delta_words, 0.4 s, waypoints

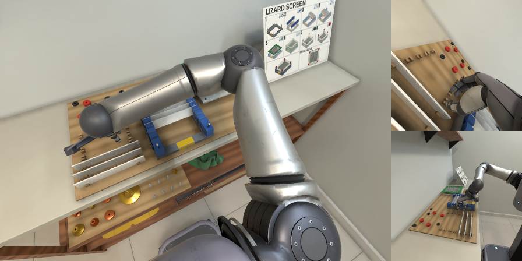R -247 445 285, 1 100 -1, -46 2 89, 17, tips 13 24 104, 20 54 105, 5 54 106, -8 34 55. Base. Head -27 56. Camera 1415, 0 83 56, 100 0 0

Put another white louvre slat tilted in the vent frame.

R left 45 down 21 near 34 cw 1 tipleft 1 open 1t500500500i500500500m500500500r500500499 B500500500
